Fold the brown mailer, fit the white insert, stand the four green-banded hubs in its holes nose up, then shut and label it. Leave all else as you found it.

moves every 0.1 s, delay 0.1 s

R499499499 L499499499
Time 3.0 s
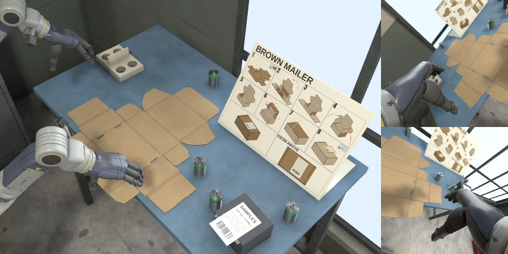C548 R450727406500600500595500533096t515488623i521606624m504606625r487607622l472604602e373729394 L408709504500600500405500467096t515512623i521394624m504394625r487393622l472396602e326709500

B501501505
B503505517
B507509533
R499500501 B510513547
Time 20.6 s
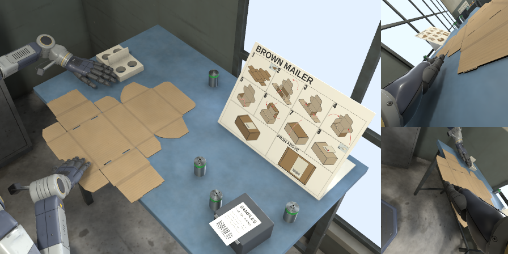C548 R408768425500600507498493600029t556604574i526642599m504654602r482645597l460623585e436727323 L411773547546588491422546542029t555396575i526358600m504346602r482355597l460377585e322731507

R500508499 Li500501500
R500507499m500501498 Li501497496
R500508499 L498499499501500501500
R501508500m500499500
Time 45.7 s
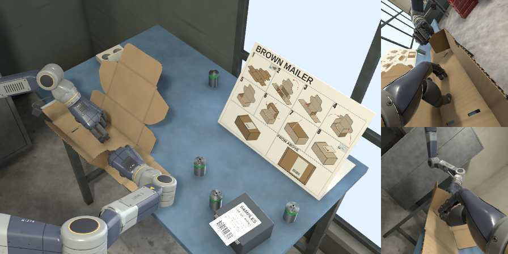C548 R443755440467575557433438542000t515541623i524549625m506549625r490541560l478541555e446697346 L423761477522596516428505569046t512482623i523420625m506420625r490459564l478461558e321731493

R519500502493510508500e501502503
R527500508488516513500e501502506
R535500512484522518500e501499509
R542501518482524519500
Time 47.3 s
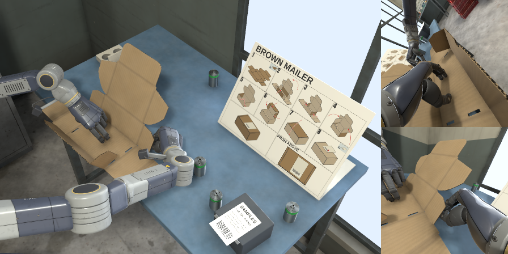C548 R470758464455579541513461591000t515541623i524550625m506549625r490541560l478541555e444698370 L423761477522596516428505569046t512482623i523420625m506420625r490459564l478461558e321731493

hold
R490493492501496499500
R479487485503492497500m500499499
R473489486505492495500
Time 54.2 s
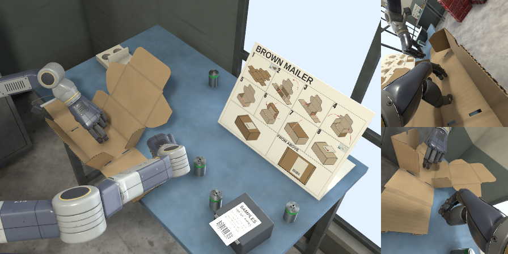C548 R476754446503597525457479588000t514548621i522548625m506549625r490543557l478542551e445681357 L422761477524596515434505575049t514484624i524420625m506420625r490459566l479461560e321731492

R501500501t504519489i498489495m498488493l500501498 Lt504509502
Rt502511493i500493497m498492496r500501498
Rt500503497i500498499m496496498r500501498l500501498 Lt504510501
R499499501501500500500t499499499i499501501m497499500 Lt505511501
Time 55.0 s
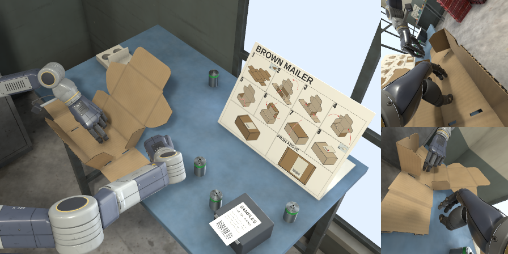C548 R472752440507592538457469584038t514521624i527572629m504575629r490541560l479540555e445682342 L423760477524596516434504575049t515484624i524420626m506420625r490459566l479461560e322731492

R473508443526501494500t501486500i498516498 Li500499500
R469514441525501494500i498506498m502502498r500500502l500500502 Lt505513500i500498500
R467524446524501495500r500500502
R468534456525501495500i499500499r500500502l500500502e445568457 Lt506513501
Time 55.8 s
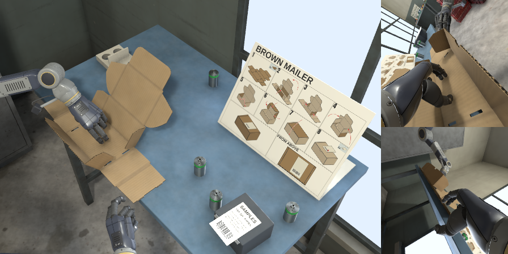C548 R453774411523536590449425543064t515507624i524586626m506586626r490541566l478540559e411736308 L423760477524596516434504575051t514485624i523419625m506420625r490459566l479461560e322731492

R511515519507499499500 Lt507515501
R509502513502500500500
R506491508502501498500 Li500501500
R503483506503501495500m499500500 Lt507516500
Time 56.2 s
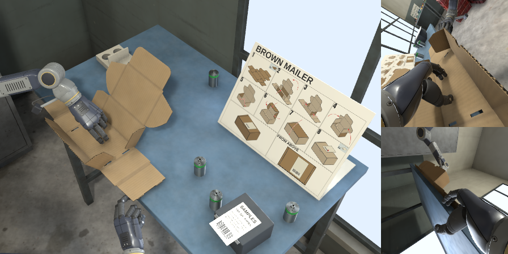C548 R457775417524528593447423536062t515508625i524585625m507585625r490541566l479539560e414741317 L423760477524596516434504575051t514486625i523418625m506420625r490459566l479461560e322731492

R502473507503501492500
R500466510503500490500
R497464514501497490500
R494464519498494491500
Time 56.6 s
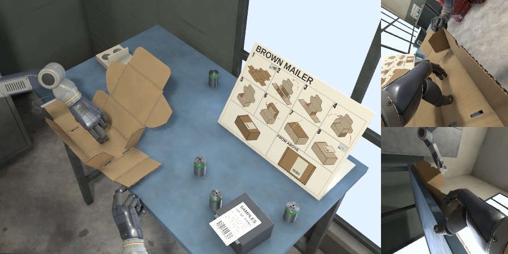C548 R457763420527522594437430534073t525497624i524585625m506585625r490541566l479539560e415738314 L423760477524596516434503575052t514486625i523419625m506420625r490459566l479461560e322731492

R490463527496490495500t492513501
R487461536494488498500t479522502m500501500 Lt507514499
R488463542491488501500t469528504 Lt507513499
R494474544488491502500t460527504e537465524 Lt508513500i501499501
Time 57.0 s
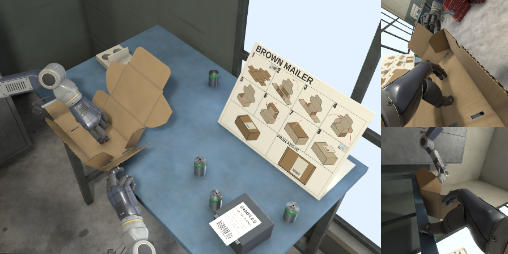C548 R452749430514533593432434533062t531508624i524585625m506585625r490541566l479539560e426726315 L423761477524596516434504575052t514486624i523419625m506420625r490459566l479461560e322731492

R493493540486491504500t479507499m500502500e533468528 Lt508514500
R490501530485493505500t498496500 Lt508514500
R490503521487496504500t503492501 Lt508514500i500502500
R491504515490498503500t504493501 Li500502500
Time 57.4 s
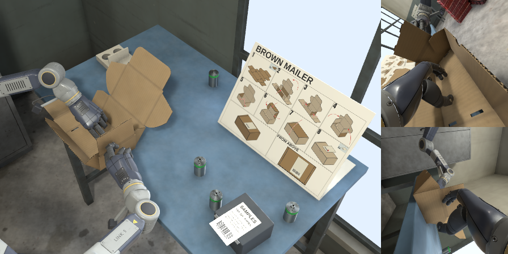C548 R448749444501553585433437540059t513512624i524584625m506586625r490541566l479539560e438713326 L423760477525596515434505575052t515486623i524418626m506420625r490459566l479461560e322731492

Ri500501501
R499501502m500499500 Lt508512501i500503500
R503499496504501498500i500503500
R506498490508502497500 Lt508511501
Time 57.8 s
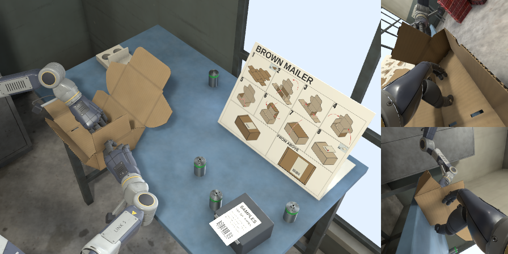C548 R448749444501554584433438541062t515508624i523584626m506586625r490541566l479539560e438713327 L423760477524596515434505575052t515486623i524419626m506420625r490459566l479461560e322731492

R509497484512503496500 Lt508511501i499503500
R510498480514504495500 Lt508510501
R508503479513505495500i500499500
R506508480511505495500 Lt508510501i499504499
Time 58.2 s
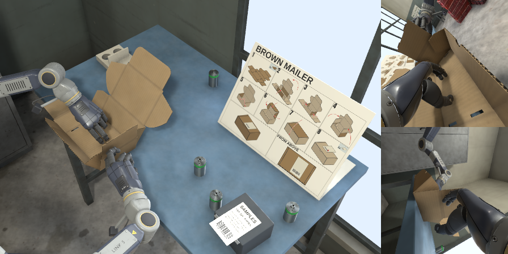C548 R452748436509537593431435533063t515508624i523586625m506585625r490541566l479539560e430722319 L423760477524596515434505575052t515486623i524419626m506420625r490459566l479461560e322731492

R505511481509504496500
R505512482507505497500 Li500504500
R505513484506506498500
R506514485505507499500 Li500500501
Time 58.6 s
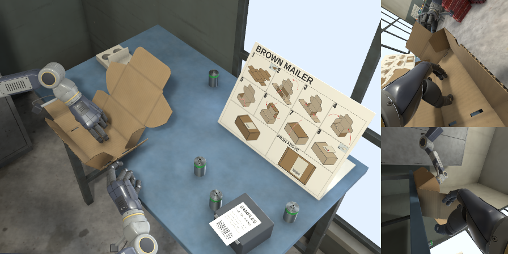C548 R454752427518524595430435530062t515508624i523586625m506585625r490541566l479539560e422731315 L423760477524596516434504575049t515485623i523422625m506420625r490459566l479461560e322731492

R505515485504507500500
R501513484503506501500 L496516505i501499500
R492509482502504501500 L496508506498499501500i501498500
R484504481e485496481 L495498506498499502500i501498500
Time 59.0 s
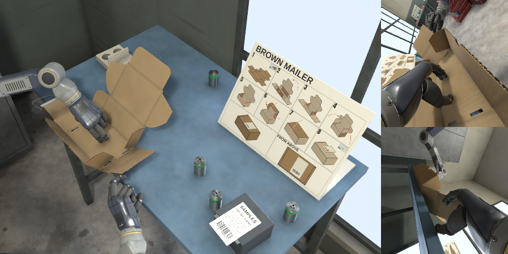C548 R455757419527519594433433532060t512511624i523586625m506585625r490541566l479539560e413736310 L423760478523596515434504575049t516484624i524421625m506420625r490459566l479461560e322731492

R482502484e489492483 L495487504t507512501
R485499488e490495488 L497480501
R491499493e495498494 L498485499t495495500
Lt493492500
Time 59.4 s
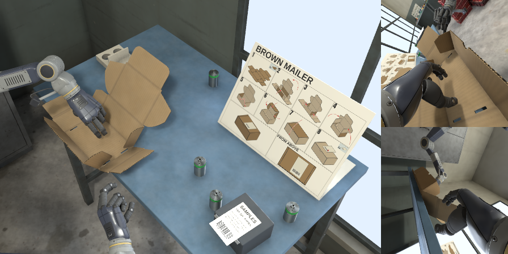C548 R449758414527519594434433533062t515508624i523586625m506585625r490541566l479539560e409734305 L421755479522596514433504575060t521495625i524420625m506420625r490459566l479461560e322728494

R499500500 Lt494492500
hold
hold
hold
R498499499
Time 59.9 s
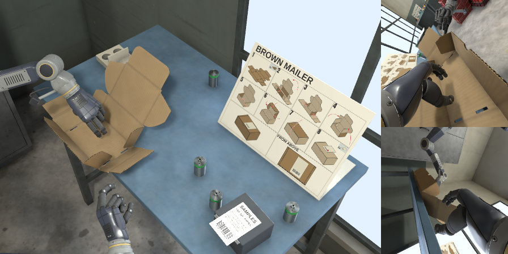C548 R449758414527519594434433533062t515508624i523586625m506585625r490541566l479539560e409734304 L422755479522596514434505575052t516487625i524420625m506420625r490459566l479461560e322728494

R498499498 L498500501
hold
hold
hold
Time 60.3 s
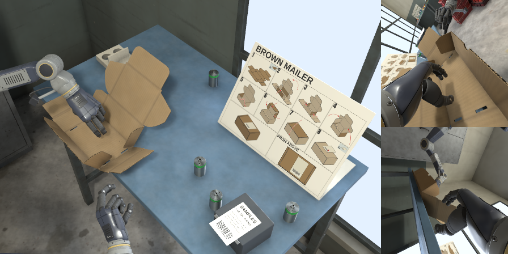C548 R449757413527519594434433533062t515508624i523586625m506585625r490541566l479539560e409734304 L421755479522596514434505575052t516487625i524420625m506420625r490459566l479461560e322728494

R493499496499502501500t500493500i500507500m500507500 L499493499t499496500i500505500m500504501
R487496493497504503500t500484500i500515500m500516500 L499485499
R483488496491510507500t500481499i500519499m500519500 L499476499t500496500i500505500m500505500
R481479503485515513500 L498471501500500499500t500496500i500505500m500506500e503484507
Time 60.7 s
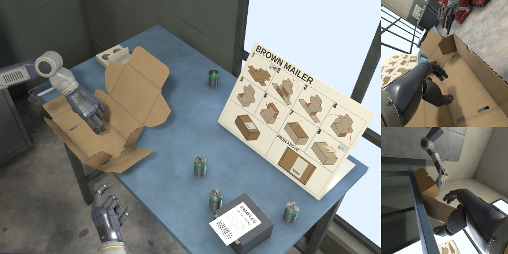C548 R445755412533527590440432542092t515493624i524601625m506600625r490541566l479539560e403731298 L422749479522596514434505575044t515484625i524425625m506424626r490459566l479461560e323726495

R483472512482518516500m500506500 L492474506498501496500t500495500i500505500m500506500
R487468520482519516500 L487480511495503493500t500495500i500505500m500505500
R489469526483518515500 L478488515493504491500t500495500i500505500m500506500
R490472529484517514500 L466496518492504490500t500495500i500505500m500506500
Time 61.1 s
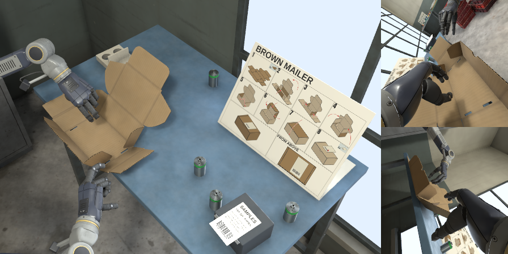C548 R440744419544558568472437572096t515488623i524606624m506606625r490541566l479539560e405717292 L416740483531595507437515576032t515478625i524431625m506431626r490459566l479461560e317726497

R490475530484517514500 L458501518491505489500t500495500i500505500m500506500
R488480532484517514500 L453502514492505489500t500494500i500505500m500506500e460527487
R485486534485517513500 L451502510493504490500t500494500i500505500m500506500e461524484
R482490535485517513500 L451503508493504491500t500494500i500505500m500506500
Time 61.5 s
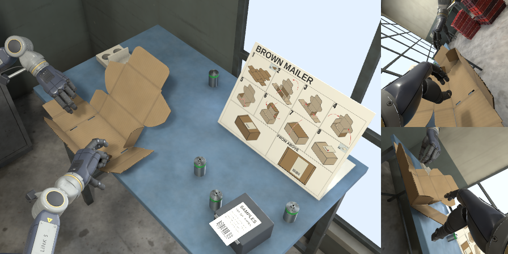C548 R435737431543581539505454589096t515488623i524606624m506606625r490541566l479539560e432705311 L397740489547588493446534577018t515471625i524438626m506439626r490459566l479461560e299738491

R477495536485516513500 L452506506493504492500t500494500i500506500m500506500
R473500536485516513500e530485601 L452508506493505492500t500494500i500506500m500506500
R470504537484517514500e514485603 L456515505492505491500t500494500i500506500m500506500
R466510540483519515500e500490601 L462528504490506489500t500494500i500506500m500505500
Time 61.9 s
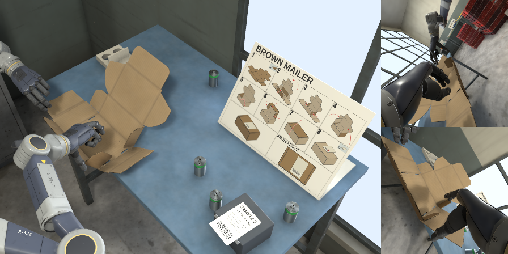C548 R424738446530595509535481592096t515488623i524606624m506606625r490541566l479539560e446699353 L378744492558579481457550576003t515464625i524445626m506446626r490459566l479461560e288748480

R465517538482519515500e487498591 L471536502490506488500t500494499i500505499m500503499
R471523529482518515500e480505571 L486536497492505490500t500497499i499503499m500502499
R480527518486515512500e481510547 L498528493495504494500t501486495i498507498m499507497r500500498l500500498
R490528508492509507500e489513522 L501515494498502498500t503473487i496513494m499513492r500500497l500500497
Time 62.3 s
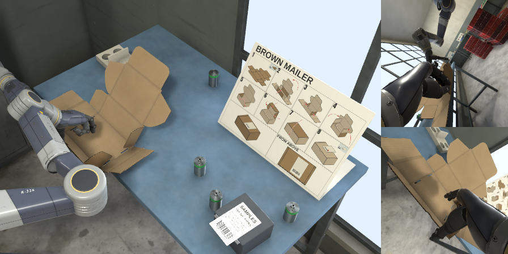C548 R411748458507597478559514579096t515488623i524606624m506606625r490541566l479539560e439700385 L370757491568566468471564571000t515459624i524449625m506450625r490459566l479461560e287755470

R497525501 L501503496t503473487i496513494r500500497l501500497
R500520499500500501500 Lt502483493i498508496m500507496r500500497l501499497
R501514499 Lt501495498i500504498m502501500r500500497
R500511499 Lt500503501i501502500m502497502r500500497l500500498
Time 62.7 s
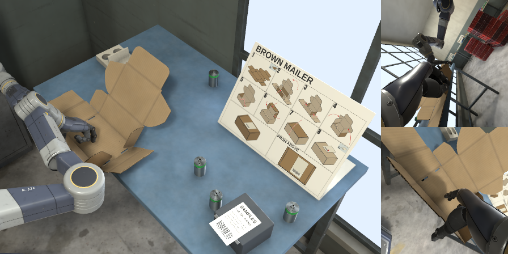C548 R410757459503597475561518577096t515488623i524606624m506606625r490541566l479539560e438705386 L371758490568566467472564571000t515454622i524449625m505453624r490459562l479460556e287756469

R500510499 Lt499503500i500501500r500500497l500500498
R500509499 Lr500499498
R500508498 Ll500499499
R500508498m501502500 Lr499499500l500499500
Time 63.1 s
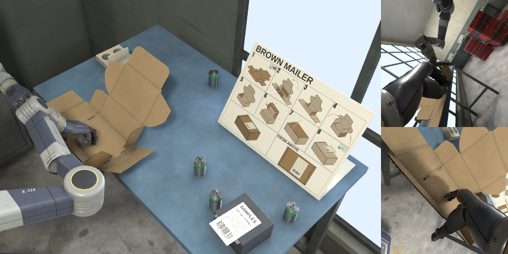C548 R410759459505597477561515578096t515488623i523606624m506605625r490541566l479539560e438707386 L370758490567566467471564571000t516457623i525449626m505452624r490459559l479460554e287755470

Lt499500500l500500501
Ri501500500m501503501 Lr500500501
L500500500
Rm502504501 Li499502499
Ri501501500
Rm502505501 L501499500
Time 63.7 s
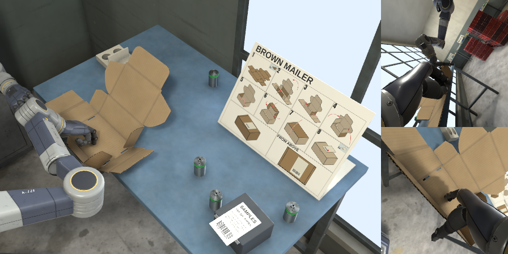C548 R410759459505597478561514578096t515488623i524605625m506604625r490541566l479539560e438707385 L370758490567566467471564571000t516457623i524449625m505452624r490459560l479460554e287755470

L502499500
Ri501502499m502506500 Lt499501500
Rm502507500 Lm500498501
Ri501503499
Rm502508500
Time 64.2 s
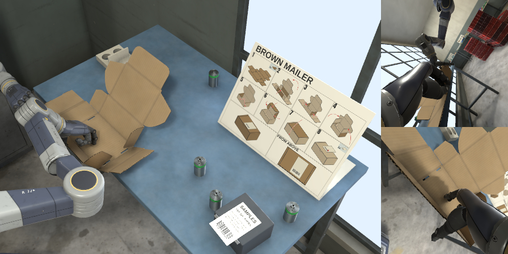C548 R410759459505597478561514578096t515488623i524604625m506604625r490541566l479539560e438707385 L371758490567566467471564571000t516457623i524449625m505452624r490459560l479460554e287755470

L502501497
Ri500502499m502509500 L506503495
Rm502509499 L510505491
Rm502509499 L514505488
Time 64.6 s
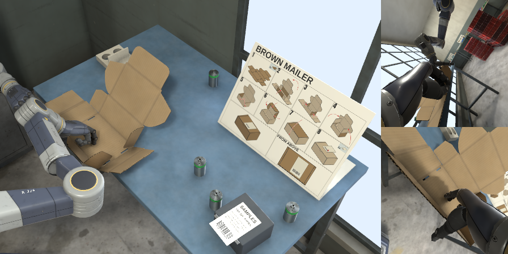C548 R410759459506597478561514578096t515488623i524606624m506604626r490541566l479539560e438707385 L372759489567566467471564571000t516457623i524449625m505451625r490459560l479460554e288756469

Rm502510499 L513503489
L510501492
Ri500503499 L509498498500500501500
Rm502511499 L511495505
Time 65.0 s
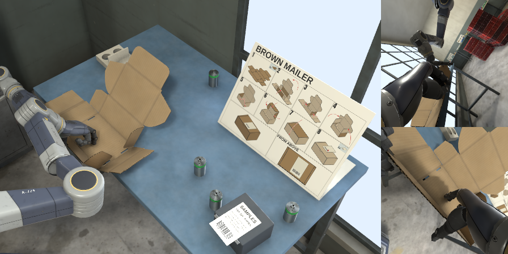C548 R410759459505597478561514578096t515488623i524605624m506605625r490541566l479539560e438707385 L378760485567566467471564571000t516458623i524449625m505451625r490459560l479460554e290757468

L517491510499499502500
L523488513499499504500t500499500m499500500e510484525
Ri500499500 L528489511498499508500m499500500e514481529
Ri500498501m503509499 L532492506498500511500m500499500
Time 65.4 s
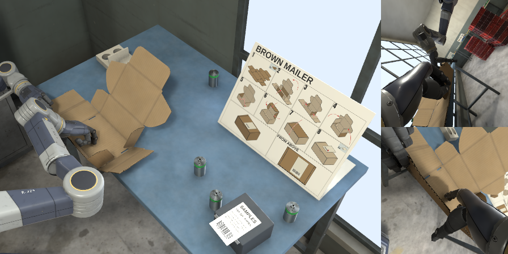C548 R410759459506597478562514578096t515488623i524608623m506609625r490541566l479539560e438707385 L386756489564570467467563570000t516458623i524449625m505452625r490459560l479460554e295750478

Rm503506499 L534495499499500511500m501499500
Rm503505500r500499500 L534497495501500510500i499502499
Rm503504500 L527501486501503508500
Ri500498501 L519504477500507505500
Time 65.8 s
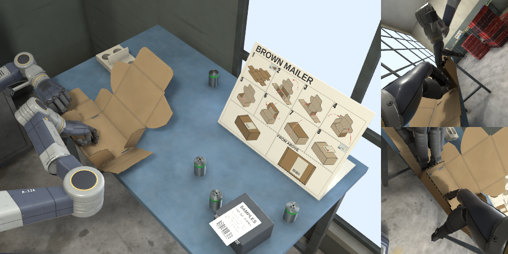C548 R410759459506597478562514578096t515488623i524607624m506610625r490540566l479539560e438707385 L399755489551579465459558570000t516458623i524450625m506451624r490459560l479460554e305744486

Rm504503500 L510505476499507503500t500499499
Ri499498501m504502500 L503505480499505502500i500501500
Rm503501500 L499504487499503501500t499499499
L499501495e499498501
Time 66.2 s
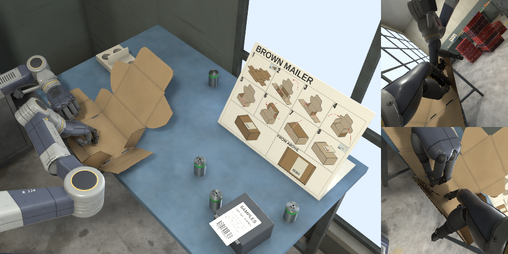C548 R410759459506597478562514578096t515488623i524605624m506610624r490540566l479539560e438707385 L403757479544580460462557573000t515458623i524450625m506451624r490459560l479460554e308744485

Rm503500501 L500499504500499499500
Rm503499501 L500497512501497499500
Ri500499500 L495495519501494498500
Ri500499500m503498502 L487495525501492496500
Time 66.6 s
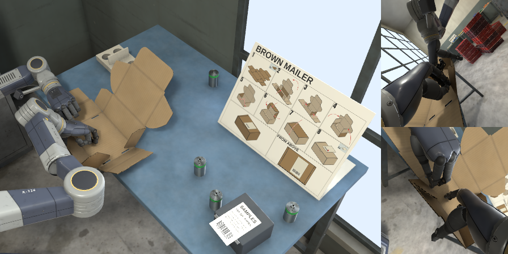C548 R410759459505598479562514578096t515488623i523605624m506610624r490540566l479539560e438707385 L403756483546580461461557572000t515458622i524450625m506451624r490459560l479460554e307743486

Ri501500500m503497502 L477496522500494495500
Ri500500501 L469498515499497494500
Rm503496501 L471500511499499495500e481507494
L479500509
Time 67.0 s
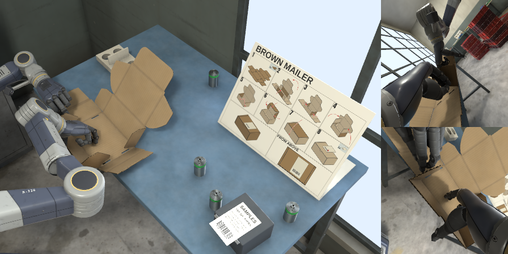C548 R410759459506598479562513578096t515488623i524605624m506609625r490540566l479539560e438707385 L392755491555576465460561569000t515458622i524450625m506451624r490459560l479460554e298747483

Rm503495502 L495499514497497502500
Ri500501499 L510499522493492506500
Rm503494502 L523500534488486511500
Ri500502499 L532502546483481515500e525475521
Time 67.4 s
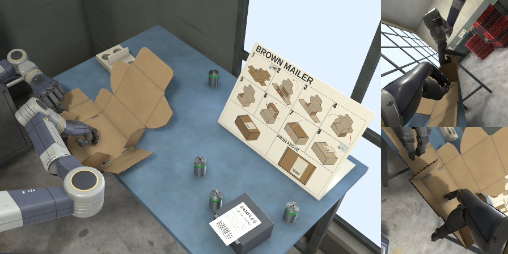C548 R410759459506598479562513578096t515488623i523604625m506609625r490540566l479539560e438707385 L392755500554576464451564560000t515458622i524450625m506451624r490459560l479460554e301743487

Ri500504499m503494502 L534503550480478517500e528472521
Rm503494502 L531504549480476518500e529473517
Ri501505498m503494502 L530506541481476518500e527477511
Rm502493502 L530508531481476517500e525482508
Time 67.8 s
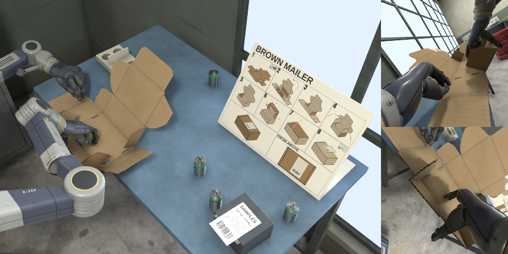C548 R411759459506598479562513578096t515488623i523605625m507608625r490540566l479539560e438707385 L407757523546577456419557514000t515458622i524450625m506451624r490459560l479460554e313731495

L528507514485481514500
Rm502492502 L523506497491487509500
Ri500505498 L517505488496493504500
Rm502492502 L510503487i499501500
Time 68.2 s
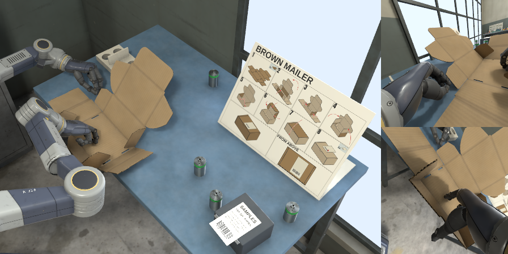C548 R411759460506598479562513578096t515488623i524604625m506608625r490540566l479539560e438707385 L417759525544576453411544489000t515458622i524450625m506451624r490459560l479460554e317730494

Rm502492502 L503498487500501501500
Rm503493502 L495495485501503503500
L489490482502505503500
L484486478504507501500
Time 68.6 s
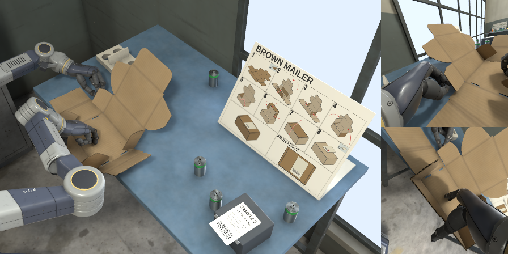C548 R411759459506597478562514577096t515487623i523606624m506606625r490540566l479539560e438707385 L416758520541578452410542490000t515459622i523450625m506451624r490459560l479460554e313732494

Ri501503498 L485487473506507498500
L490491470507507494500e481513493
L497495471509506492500
Rt500502501 L503498475512505492500
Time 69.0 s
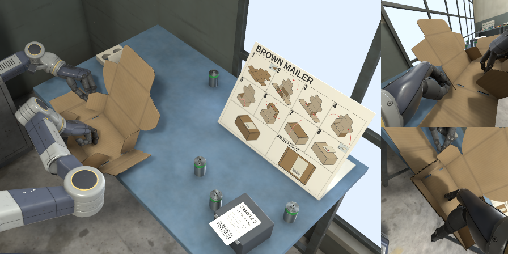C548 R411759459506597478562514577096t515487623i524606624m506606625r490540566l479539560e438707385 L411754508541580456412547504000t515458622i523450625m506451624r490459560l479460554e305738491

Rm504493503 L504500483510503495500
hold
Rm504494502
Ri500502499
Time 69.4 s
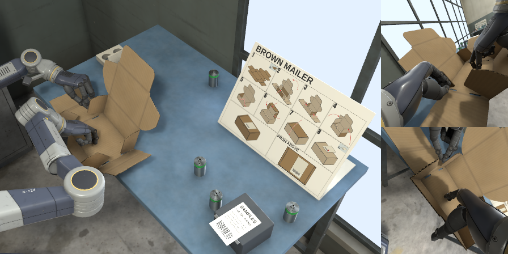C548 R411759459506597478562513577096t516489623i524605624m506606626r490540566l479539560e438707385 L412753503544582464415551512000t515458622i523450625m506451624r490459560l479460554e304741489

Ri500501500
Rt499500500
Rm503495501 L503500492504501497500
L506501482511503494500
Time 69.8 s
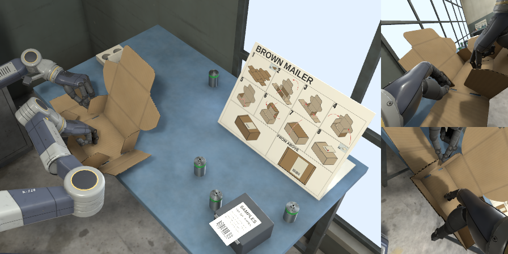C548 R411759459506597478562513577096t515488623i524606624m507606626r490540566l479539560e438707385 L412753503545582464415552513000t515458622i523450625m506451624r490459560l479460554e304741488

L511503479513503493500
L516505482511503494500
L518506488507503497500
L516506495503503499500
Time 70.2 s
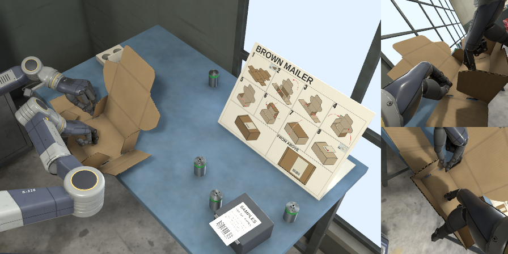C548 R411759459506597478562514577096t515488623i524606624m507606625r490540566l479539560e438707385 L418755495551582475421556526000t515458622i523450625m506451624r490459560l479460554e306744485

L511504499
R497507497i500499500m503495502
L495498500e495499502
L487495500499498500500e487501501
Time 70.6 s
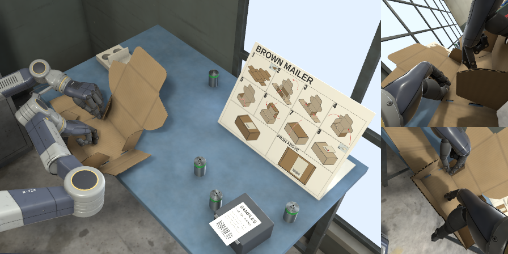C548 R411759459506597478562514577096t515488623i524606624m507606625r490540566l479539560e438707385 L421756495551583476422556528000t515458622i523450625m506451624r490459560l479460554e308743486

L483493506496497502500
L482494513491497504500
L485495519488497506500
L489497522485497508500
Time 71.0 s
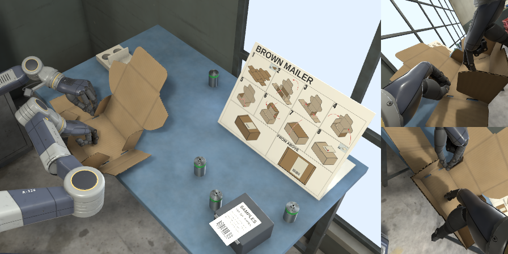C548 R411759459506597478562514577096t515488623i524605624m507606625r490540566l479539560e438707385 L414754499549582470419555520000t515458622i523450625m506451624r490459560l479460554e303742487

L491498524485497508500
L491498523486498507500
Ri500501500 L491498520490498505500
Rm502495501 L491498516495499502500
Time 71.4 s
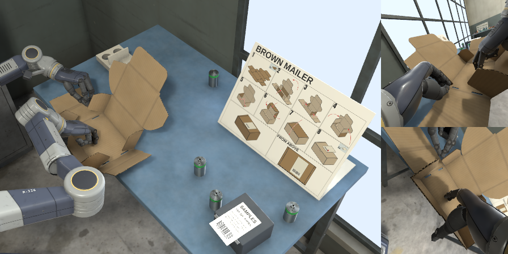C548 R411759459506597478562513577096t515488623i524605624m507606625r490540566l479539560e438707385 L410753509541579454413548505000t515458622i523450625m506451624r490459560l479460554e306737491

L494499510
Ri500499500 L498500504500500501500
hold
Rm503495502
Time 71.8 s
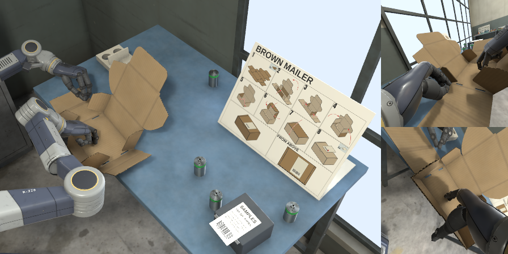C548 R411759459506597478562514577096t515488623i524606624m506606625r490540566l479539560e438707385 L408753512540578452412547503000t515458622i523450625m506451624r490459560l479460554e306736492

Rt501500500
hold
L499499501501500500500
L497498505503501500500
Rt499501500 L495497511507504500500e503487509
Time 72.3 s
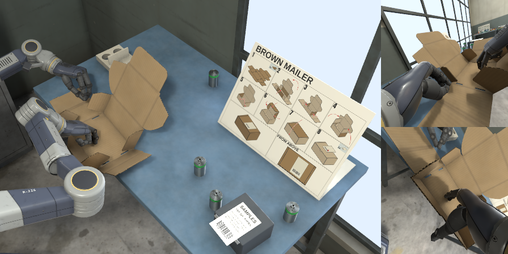C548 R411759459506597478562514577096t516488623i524606624m506606625r490540566l479539560e438707385 L407752514539580455412547506000t515458622i523450625m506451624r490459560l479460554e306735493

Ri500498500 L497499517515509501500
Rt499500500i500497501 L501503521523514502500
Ri500496501 L505506522527517503500
Ri499494502m503496502 L506508520528517503500
